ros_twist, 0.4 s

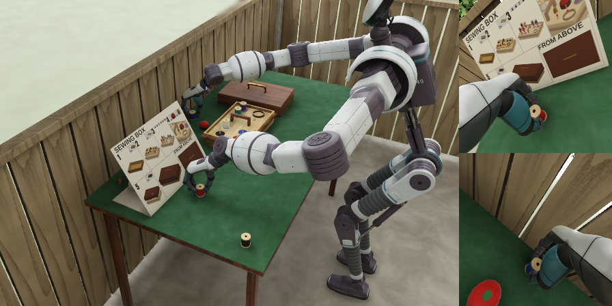R 955 62 34, 0 -1 -100, 98 17 0, 24, tips 21 33 153, 30 80 155, 6 75 154. L 619 561 39, 0 0 -100, -96 -26 0, 25, tips 21 -35 153, 30 -82 155, 6 -78 154. Base. Camera -83 1699 1158, 37 -73 -58, -89 -45 1

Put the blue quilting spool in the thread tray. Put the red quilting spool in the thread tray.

right_twist: {linear: {x: 0.000, y: 0.000, z: 0.009}, angular: {x: 0.00, y: 0.00, z: 0.00}}
right_gripper: {position: 0.009}
right_thumb: {thumb_x: 0.000, thumb_y: 0.000, thumb_z: 0.000}
right_index: {index_x: 0.000, index_y: 0.000, index_z: 0.000}
right_middle: {middle_x: 0.000, middle_y: 0.000, middle_z: 0.000}
left_twist: {linear: {x: 0.000, y: 0.000, z: 0.010}, angular: {x: 0.00, y: 0.00, z: 0.00}}
left_gripper: {position: 0.009}
left_thumb: {thumb_x: 0.003, thumb_y: -0.007, thumb_z: -0.002}
left_index: {index_x: 0.000, index_y: 0.003, index_z: -0.001}
left_middle: {middle_x: 0.000, middle_y: 0.003, middle_z: -0.001}
cmd_vel: {linear: {x: 0.000, y: 0.000}, angular: {z: 0.000}}
